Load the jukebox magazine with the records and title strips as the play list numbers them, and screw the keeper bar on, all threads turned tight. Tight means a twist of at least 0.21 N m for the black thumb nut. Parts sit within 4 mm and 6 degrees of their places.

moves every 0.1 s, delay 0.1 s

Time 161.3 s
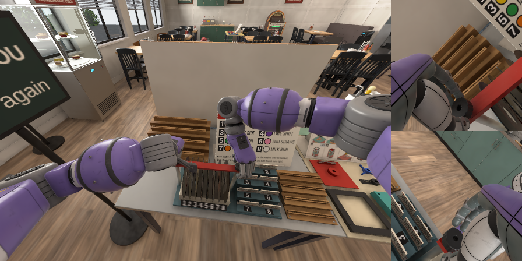C542 R539607320500600500533500406044t515517625i521576626m504576626r487577622e577538295 L479605327485599508482506402025t515475624i522434625m504437624r488439621e409576286 E506542

L500501500
L500502500
L500503500
L501502500
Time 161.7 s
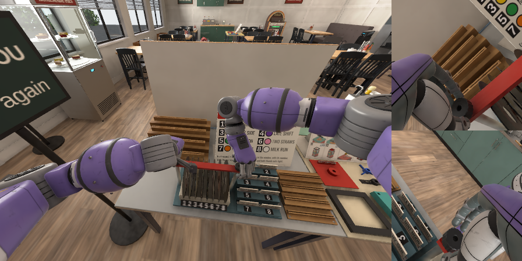C542 R539607320500600500533500406044t515517625i521576626m504576626r487577622e577538295 L479606327485599508482506402025t515475624i522434625m504437624r488439621e409576285 E506542

L501501500
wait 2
Rt500506500i500494500m500494500r500494500 Lt503486497i499511497
Rt500511500i500489500r500489500 Lt503488497i499510497m501502499
Rt500505500i500494500m500494500r500495500 Lt503489497
Rt500505500i500495500m500494500r500495500 Li499509497
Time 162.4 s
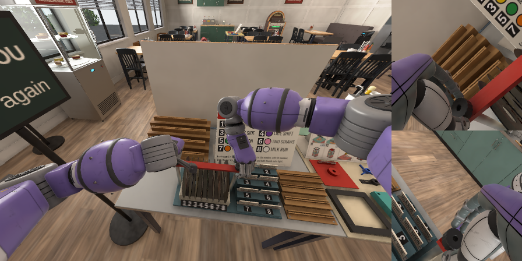C542 R539607320500600500533500406030t515524625i521568626m504571626r487569622e577538295 L479606327485599508482506402025t515475624i521434625m504436624r488439621e409576285 E506542

Rt500503499m500499499r500495500 Lt503489498
Rt500508498i499495499m500499499 Li499509498
Rt501513497i499493498m500499499
hold
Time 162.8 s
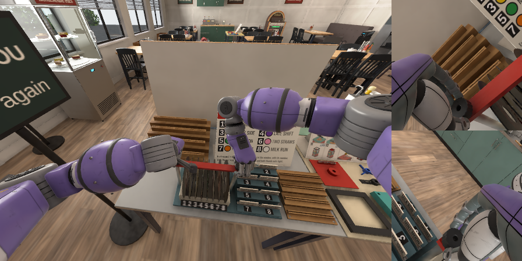C542 R539607320500600500533500406028t515525624i521567626m504568625r487565622e577538295 L479606327485599508482506402025t515475624i521434625m504436624r488439621e409576285 E506542

R500500500500512500500t501513497i500491498m500497500r500498500 L501501500500512500500
R500500500500535500500t501513497e515503493 L501501499500533500500
R500500500500551500500r500498500 L500501499500549500500
R500500500500557500500t502513497e532503482 L500502498500554500500e462464484
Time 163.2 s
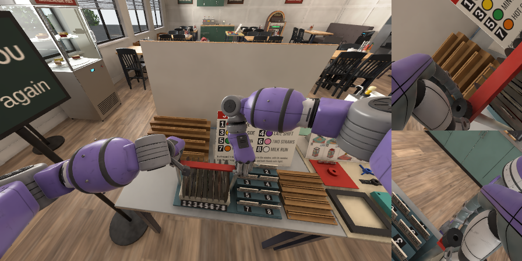C542 R539606320500600500501500400025t514526624i522567626m504566625r487562622e582539293 L479606327488599512453505412025t515475624i520434626m504436624r488439621e398569281 E506542

R501500500500555501500 L500501498500553500500
R501500500500549501500 L500501498499547499500e483464500
R500500500500545500500t503511498i499492498 L500501499499543499500e492468507
R500500500500544500500t503510498 L499501499499541499500
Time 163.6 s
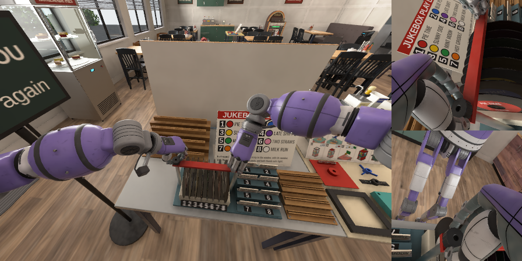C542 R539606320500600500437500423025t514526624i522567626m503566625r487562622e593540286 L480606327497599517409504459025t514476624i520434626m504436624r488439621e391557280 E506542

R501500500501545500500i499493498e530495471 L499501499499542499500
R501500500501545500500t502508498i499494498m501499499 L500501499499543499500
R501501500501548500500t502507498 L500501499500546499500
R500500500500549501500e522486473 L500501499500547499500
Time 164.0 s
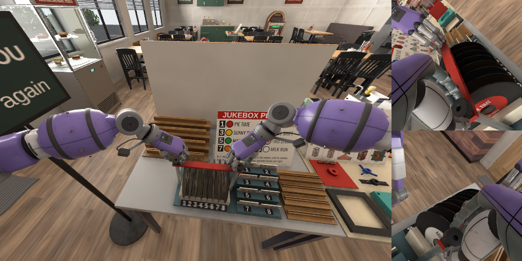C542 R539607320501600500401501487026t515526624i521568626m504566625r487561622e608538271 L480606327509599514404505527025t515476624i520434626m504436624r488439621e396554287 E506542

R501500500500544501500t502510498i499491498 L500501499499542500500
R501500500501536500500t502512497m500498499e509482487 L500501499499535500500e527501522
R500500499501534500500i499490498e506492489 L500500499499533501500t501488498m500501500
R500500499500533500500t501512497e507508488 L500501499500532501500
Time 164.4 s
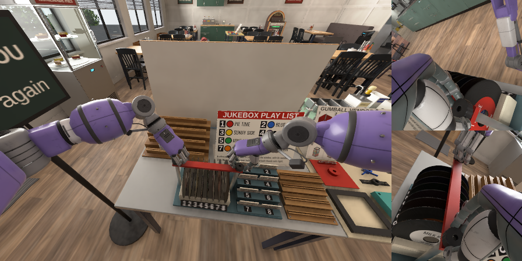C542 R539607320501600500412501547025t516526624i521568626m504566624r487561622e613532264 L480606327516598507435506576026t516476624i520434626m504437624r488439621e408555296 E506542

R499500499499534501500e506523489 L500501499500533501500
R500500499500536500500e503532491 L500501499500534501500
R500500500500540499500e498536497 L500501499500537501500t500489498i500507498
R500500500500549499500 L500501500500546501500e538485520
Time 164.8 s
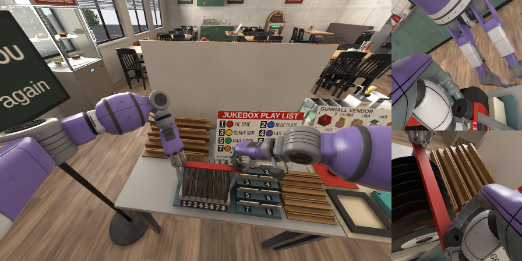C542 R539607320500600499446501584025t514527624i521567626m504567624r487561622e614544260 L480606326517598499479505598026t515476625i520435626m504437624r488439621e420554303 E506542

R501500500501555500500 L500501500499552501500t500490498e541471521
R501500501501559500500 L500501500499555501500m499500500e541466518
R500500500500549499500 L500500500500545501500e531475511
R500499500500525499500 L500500500500523501500t500489498
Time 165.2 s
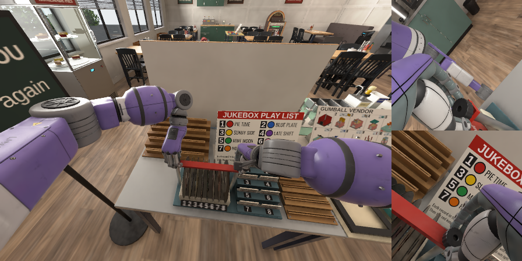C542 R539607320499600500522500598025t515526624i521567626m504566624r487561622e604553272 L479606326512598487550505586026t516476625i521434626m504437624r488439621e435542310 E506542

hold
Rt504512497
hold
R500500500500490499500t502507499i500495499m500499500 L500501499500490501500t500494499i500504499
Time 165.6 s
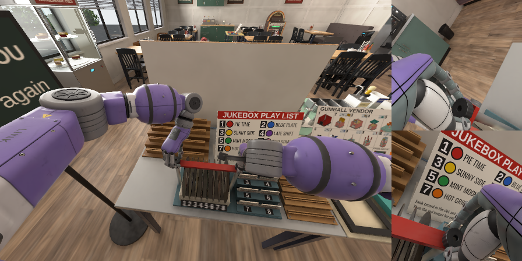C542 R539607320499600500535500594026t515526624i521567626m504566624r487561622e603553273 L479606326510599486560505579026t515476625i521434626m503437624r488439621e436542311 E506542

R500500500500469499500t499501500i500499500m499500500 L500501498500469500500t500499500i500501500
R500500499499452500500t499499500i500501500m500501500r500501500 L500501498500452500500t500501500i500499500m500499500r500499500e468504492
R500500499499446500500t499499500i500502500m500502500r500502500e527478468 L500501498500446500500t501502500i500499500m500498500r500498500
R501500499500448501500t499498500i500502500m501503500r500503500 L499500499499446501500t502502500i500497500m500497500r500497500
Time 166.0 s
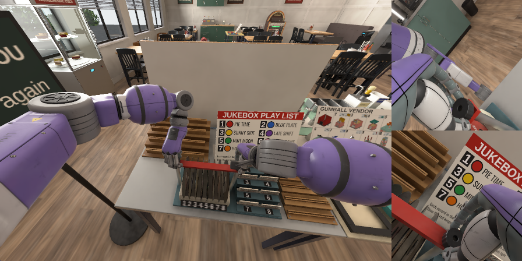C542 R539607320501600499486501599028t516524625i521569626m504567624r487562622e612547263 L480607326515599493516505599028t514478625i521433626m503436624r488439621e425543308 E506542

R500500499500454501500t499497500i500502500m500503500r500503500e510474489 L499499500499453500500t502502500i500497500m500497500r500497500
R500501499499458501500t499496499i500505499m500504500r500508500e503467502 L500500500500458500500t501504500i500494500m500493501r500491500
R501499501500461501500t500497500r500510500 L500499500500460501500t500503500r500490500
R502499501500465501500t500499500i500502500m500503501r500507500e496487508 L500499500499463502500t499500500m501495501r500492500
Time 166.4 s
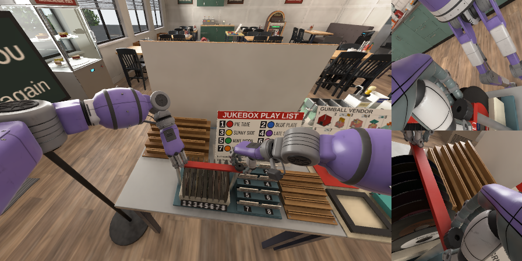C542 R539607320501600500427501568036t515521624i521573625m504571624r487569622e614536262 L480607326515599504450505587038t516482625i521428626m503430625r488432622e409544300 E506542

R501501500499466500500 L500500500499464502500t500498500
R500500501500463500500i500499500e491501516 L500500500499462501500e474492482
R500500500500458500500 L500500500498458501500t500498500
R499499500500456501500 L500499501498456501500
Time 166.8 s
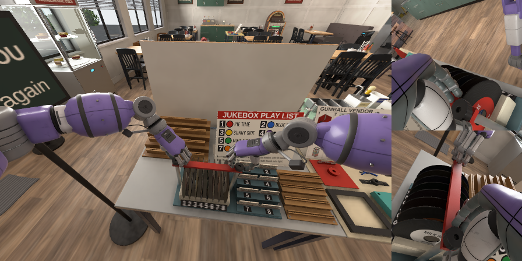C542 R539607320501600500402501522038t515520624i521573626m504573625r487574622e610536268 L480607326508599508412503547039t515481625i521427626m504427626r488426622e398541293 E506542

R499500500499460501500e481508524 L500499501498460501500e484484486
R500500500500463500500 L500500500498463501500
R500500501500464500500 L500500500498464500500
R500501500500465500500 L501500499498465500500e492503492
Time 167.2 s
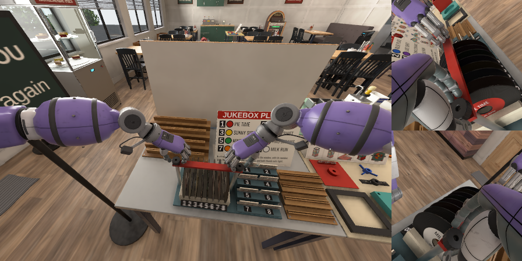C542 R539606320500600500406500465038t515520624i521573625m504573625r487574622e602540277 L479607327501600508400502491038t515480625i521427626m504427626r488426622e393536288 E506542

R500501500500465499500e476500523 L501499499498465499500e493517491
R500500500500464499500 L500500500498463499500e496528492
R499500501500458499500 L499500501498457499500e501535494
R500501500500451499500 L499500502497449499500
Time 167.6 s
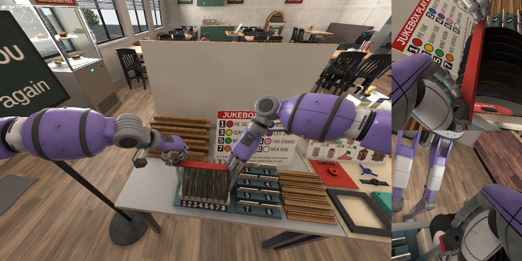C542 R539606320499600500438499421038t515520624i521573625m504573625r487574622e591540287 L479606326498600504420501441038t515480625i521427626m504427626r488426622e392546285 E506542

R500500501501447499500e466496521 L500499502498445498500
R500501500500450499500 L500500501499448498500
R500500501500468499500 L500500500500467499500
L500501500500488500500
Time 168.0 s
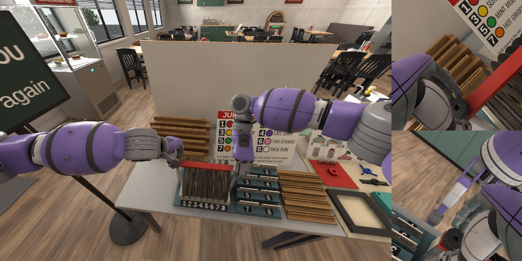C542 R539607320499600499506499400038t515520624i521573625m504573625r487574622e580539294 L479606327500600500481500402038t515480625i521427626m504427626r488426622e400555290 E506542

hold
hold
R500500500t500503500i500497500m500497500r500497500 L500500500t500496500i500504500m500503500r500503500
Rt500505500i500495500m500495500r500495500 Lt500494500i500506500m500506500r500505500
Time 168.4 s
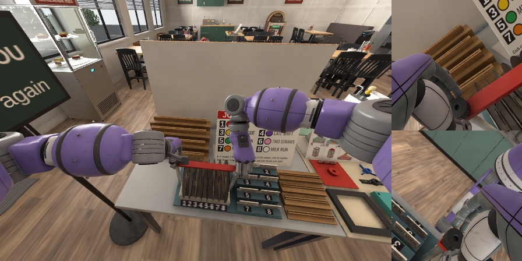C542 R539607320500600500509500400037t515521624i521573625m504573625r487573622e579539294 L479607327500600500485501401038t515479625i521427626m504427626r488426622e400555291 E506542

Ri500495500m500495500r500494500 Lt500494500i500506500r500505500
Rt500504500i500495500m500495500r500495500 Lt500498500i500502500m500501500r500505500
Rt500501500i500499500m500499500r500495500 Lt500494498i500504499m500501499r500506500
Rt501505499i500497499m500500499 Lt501489497i500507498m500502499
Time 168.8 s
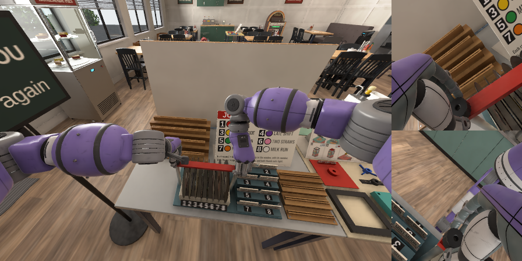C542 R539607320500600500509500400028t515525624i521568626m504567626r487567622e579539294 L479606327500600500485500401028t515475625i521431626m504432626r488433622e400555291 E506542

Rt501509498i500495499m500499499 Lt501487497i500508498m500503499
Rt501511497i500494498m500498499
R500500500500503500500t501511497i500493498m500496499r500498500 L500500500500503500500t501487497i499508498m500503499r500501500
R500500499500521500500e511500495 L500500500499522500500
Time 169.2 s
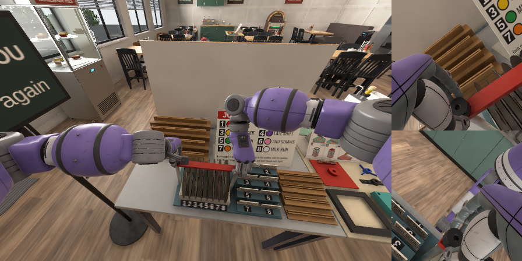C542 R539607320500600500508500400026t515526624i521568625m504567625r487563622e580539294 L479607327500600500483500401026t515473624i521432626m504433625r488437622e400555290 E506542

R500500499500541500500t501511498 L500500500499542500500
R500500500500548500500i499493499e529502483 L500500499500549500500
R500500500500546501500t501512497 L500500499500548500500e486478491
R500500500500544501500t502512497 L500500500500545499500
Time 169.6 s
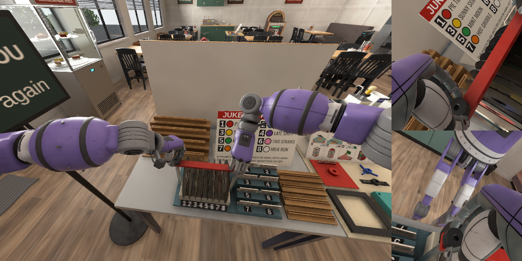C542 R539606320501600500454500411025t515526624i521567625m504566625r487562622e587540290 L479606326499600500433499426026t515473624i520432625m504433625r488437622e393549285 E506542

R500500500500542500500 L500500500500542499500
R500500500500541500500 L500500500500541500500
R500500500500541501500e528495473 L500500501500542500500
R500500500500541501500 L500500500499543500500
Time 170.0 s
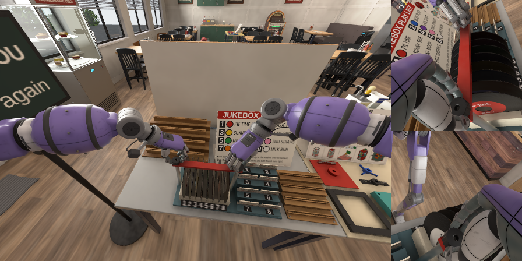C542 R539607320500600500407500463025t515526624i521567626m504567625r487562622e603539277 L479607327499600500401499488026t516473624i521432625m504433625r488437622e394544288 E506542

R500500500500542500500 L501500500499543500500
R501500500501544500500e520489474 L501500500500545500500e526506522
R501500500501545500500e516481478 L501500499500546500500
R501500501500539500500 L501500499499540500500t499488497
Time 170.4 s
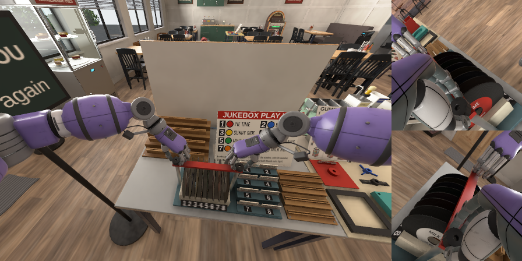C542 R539607320501600500403501526025t515527624i521568626m504567625r487562622e611534267 L479607327500600501413500550026t516473624i521432625m504433625r488437622e404547296 E506542

R501500500500535501500 L501500499499536500500
R500500500500533501500e507504489 L501500499500534501500
R500500500500535500500e506521489 L501500499500537501500
R500500500500538500500e504531491 L501500499500539501500e532493517
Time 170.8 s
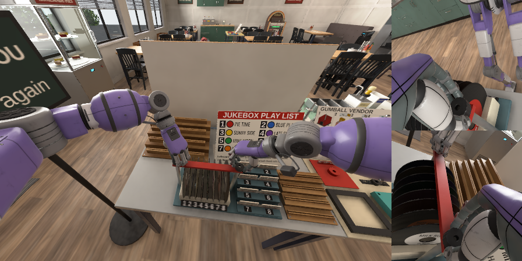C542 R539607320500600499424500565025t515527624i521567626m504567625r487562622e613532263 L479607327501600500444500583026t516473624i521432625m504433625r488437622e413548302 E506542

R501500500500540500500e499532496 L501499499500541501500
R501500501500546499500 L501500499501547501500t498487496i500508498
R501500501500552499500 L501500499501552501500e535492512
R501500501501555500500 L501499499500555501500e534480511
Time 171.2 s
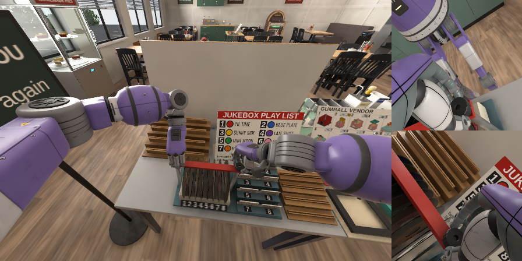C542 R539606320500600499477501597025t515527624i521568626m504567625r487562622e613544262 L479607327502600500506500600026t516474624i521432625m504433625r488437622e426545308 E506542

R501500501501551499500 L501499499500551502500e529475509
R501499500500533499500 L501499499500533502500
L500499499500513501500
R501500500500502499500
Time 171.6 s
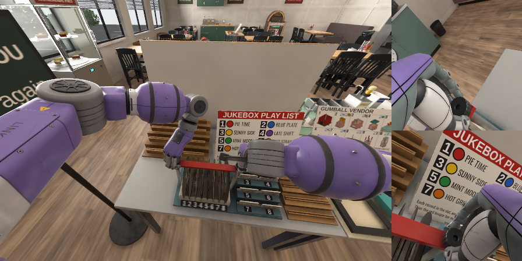C542 R539606320499600500534500594025t515526624i521567626m504566625r487562622e603552273 L479606327501600499560500580025t516473624i521432625m504433625r488437622e437538311 E506542

hold
Lt497488497
R501499500499497499500t501509498i499494498m500498499 L500499498501497501500t498491498i500506499
R501500500499478499500t500503500i500498500m500499500 L500499498501478501500t499497500i500502500m500501500e493501498
